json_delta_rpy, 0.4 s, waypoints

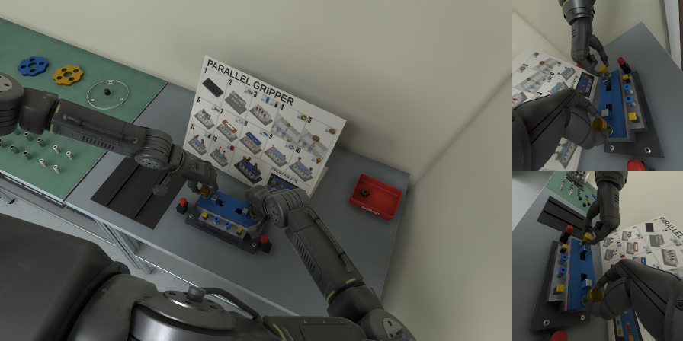R 442 -198 98, -1 -1 -100, 68 74 -1, 11, tips 12 22 104, 12 55 105, 6 36 59, -8 34 53, -18 33 48. L 460 -58 98, -1 1 -100, -37 93 1, 10, tips 11 -23 104, 13 -56 105, 5 -36 59, -8 -33 52, -17 -33 47. Base. Camera 70 -265 876, 53 11 -84, 28 -96 6

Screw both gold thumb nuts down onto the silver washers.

{"right": {"position": {"x": 0.1, "y": -0.4, "z": 1.7}, "rotation": {"roll": 0.3, "pitch": -0.7, "yaw": -41.6}, "grip": 0.00, "thumb": {"thumb_x": 3.0, "thumb_y": 15.1, "thumb_z": -3.9}, "index": {"index_x": 2.2, "index_y": -14.8, "index_z": -3.9}, "middle": {"middle_x": 0.0, "middle_y": 0.0, "middle_z": -4.3}, "ring": {"ring_x": 0.0, "ring_y": -0.1, "ring_z": -3.0}, "little": {"little_x": 0.9, "little_y": 0.0, "little_z": -2.3}}, "left": {"position": {"x": 4.5, "y": 1.1, "z": 1.7}, "rotation": {"roll": 0.0, "pitch": -0.5, "yaw": -40.3}, "grip": 0.00, "thumb": {"thumb_x": 3.1, "thumb_y": -11.5, "thumb_z": -3.2}, "index": {"index_x": 1.7, "index_y": 14.6, "index_z": -4.5}, "middle": {"middle_x": 0.0, "middle_y": 0.0, "middle_z": -3.6}, "ring": {"ring_x": 0.0, "ring_y": 0.0, "ring_z": -2.7}, "little": {"little_x": -0.1, "little_y": 0.0, "little_z": -2.3}}, "base": {"forward": -0.1, "left": -0.1, "turn_left": 0.0}}
